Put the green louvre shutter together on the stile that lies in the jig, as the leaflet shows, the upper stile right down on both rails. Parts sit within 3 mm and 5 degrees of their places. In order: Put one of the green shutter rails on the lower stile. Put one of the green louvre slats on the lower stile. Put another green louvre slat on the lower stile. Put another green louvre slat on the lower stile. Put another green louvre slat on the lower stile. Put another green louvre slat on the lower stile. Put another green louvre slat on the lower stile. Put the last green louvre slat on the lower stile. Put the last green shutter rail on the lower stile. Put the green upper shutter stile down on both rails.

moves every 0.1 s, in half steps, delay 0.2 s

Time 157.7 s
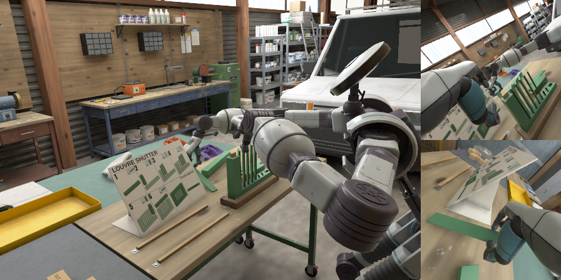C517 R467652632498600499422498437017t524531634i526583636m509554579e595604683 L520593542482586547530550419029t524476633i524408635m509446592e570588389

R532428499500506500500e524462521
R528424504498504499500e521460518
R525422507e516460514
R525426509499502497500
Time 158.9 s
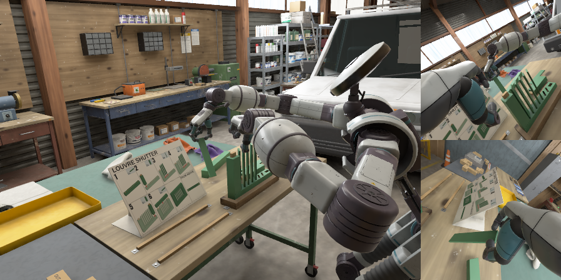C517 R480618633498600499417498444017t525532634i525584636m509555579e603589690 L520593542482586547530550419029t524476633i524408635m509446592e570588389

R550486515507484505500i502485493
R569480520508478507500e554494532
R588476522509472510500e570492537
R599474520511468510500
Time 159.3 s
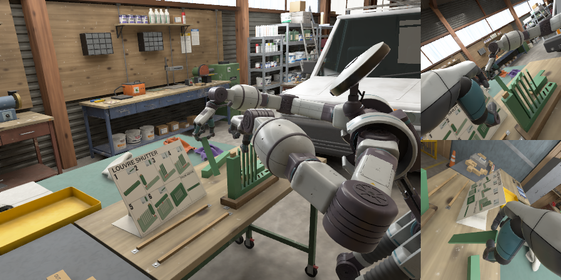C517 R488616635496600503422498437017t524532634i526583636m509555579e611588695 L520593541482586547530550419029t524476633i524408635m509446592e570588389

R602476517513466511500
R602478511511466512500
R599480501511466512500e582504531
R598484494509466512500e576498525
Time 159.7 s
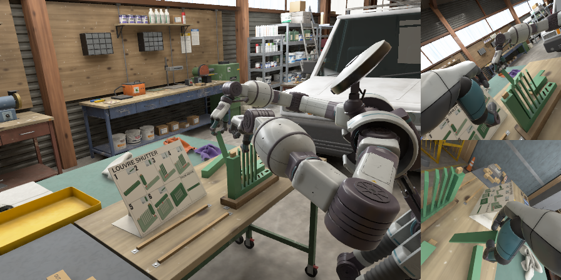C517 R508611639485598510439499420017t524532634i525583636m509555579e629589703 L521593542482586547530550419029t524476633i524408635m509446592e570587389

R595486483508464513500e574502520
R592482473507464515500e567500515
R589488464505466515500e563504514
R586488454504466514500e557508512
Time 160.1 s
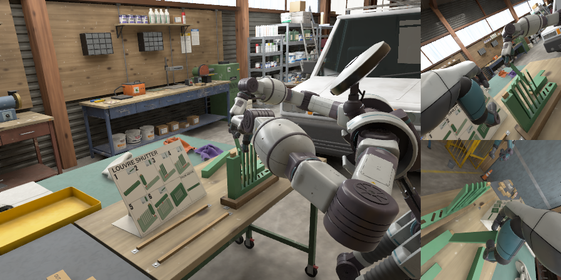C517 R528607637470595512462499408017t524532634i525583636m509555579e646589708 L520593542482586547530551419029t524476633i524408635m509446592e570587389

R583484444503466516500e549502507
R580486437503466516500e542504506
R574494435501466515500e533506503
R563502435499468515500e528508504
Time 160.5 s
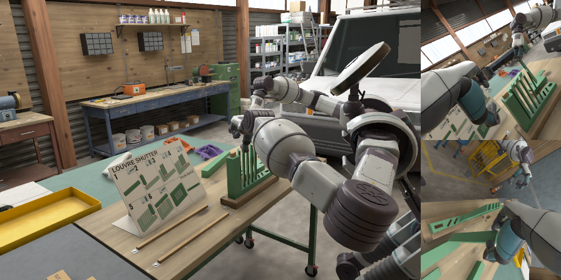C517 R546604626456590507486500401017t524532634i525583636m509555579e657590710 L520593542482586547530550419029t524476633i524408635m509446592e570588389

R541510443499474510500e510506501
R519520452497482508500
R496520465499488504500
R481520476
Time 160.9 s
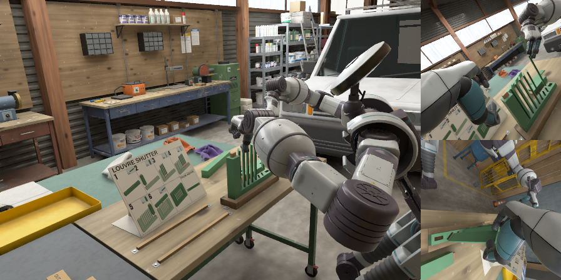C517 R557605613447585497506501400017t525532634i525583636m509555579e660591710 L521593542482586547530550419029t524476633i524408635m509446592e570587389

R479514486
R486510493
R492504497499500502500
hold
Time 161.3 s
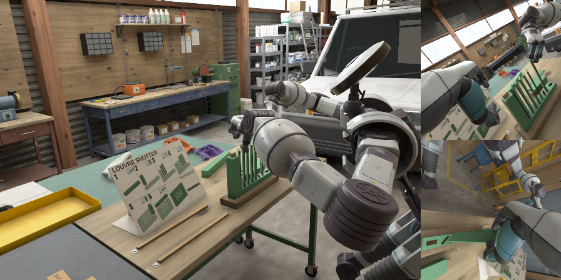C517 R554609608446584495510501401017t525532634i525583636m509555579e654593709 L520593541482586547530550419029t524476633i524408635m509446592e570587389

hold
hold
R495504496500502500500
R490508492500504500500
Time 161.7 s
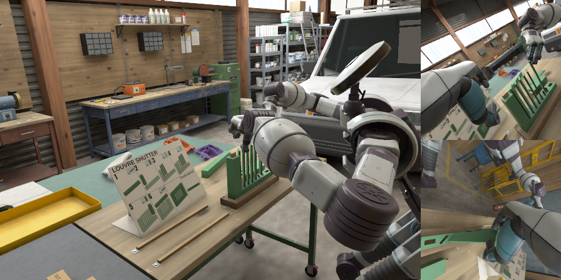C517 R553609608445584495510501401017t525532634i525583636m509555579e654593709 L520593542482586547530550419029t524476633i524408635m509446592e570587389

R488510492500504500500
R492510493500504500500
R497512497
R500512500
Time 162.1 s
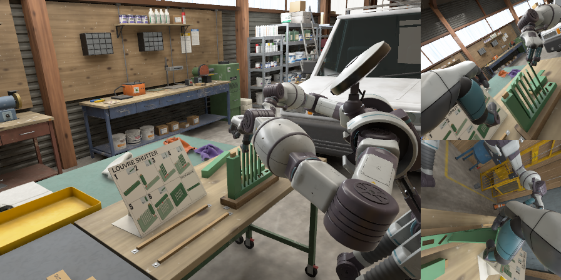C517 R551611607445584496508500400017t525532634i525583636m509555579e652594709 L520593541482586547530550419029t524476633i524408635m509446592e570587389

R501508503
R501506503
R500504500
hold
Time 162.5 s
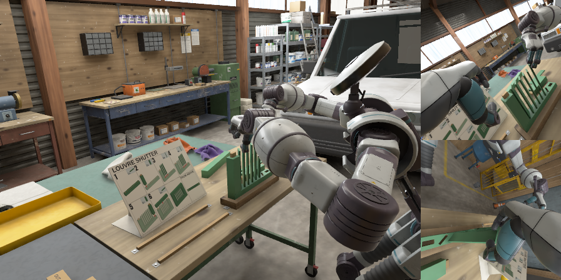C517 R551613607445584497507501400017t524532634i525583636m509555579e653595709 L520593542482586547530550419029t524476633i524408635m509446592e570587389

hold
hold
R498502499
R497504497501502498500
R495508496501502496500
